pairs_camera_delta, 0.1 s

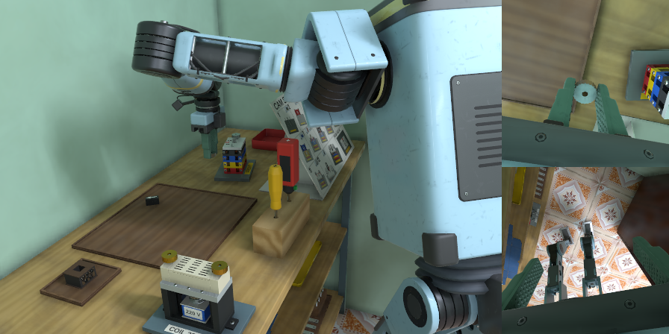R 508 -232 1167, 4 92 40, 98 -11 15, 110. L -112 -42 1222, 2 93 38, 39 -36 85, 26. Base. Camera 572, -4 -92 -39

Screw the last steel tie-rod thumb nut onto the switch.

R: position x=+0 y=+1 z=+0 rotation rx=-0.1 ry=+0.0 rz=+0.0 | L: position x=+25 y=-34 z=+50 rotation rx=-0.1 ry=-6.9 rz=-3.1 grip=-3
